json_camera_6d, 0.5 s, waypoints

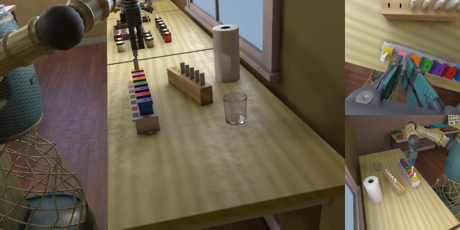R -138 -279 1415, 11 89 45, 17 43 -89, 10. Camera 604, -11 -89 -45
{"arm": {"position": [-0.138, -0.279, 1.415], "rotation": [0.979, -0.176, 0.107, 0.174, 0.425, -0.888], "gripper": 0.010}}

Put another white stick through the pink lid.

{"arm": {"position": [-0.137, -0.264, 1.424], "rotation": [0.979, -0.175, 0.109, 0.175, 0.425, -0.888], "gripper": 0.007}}
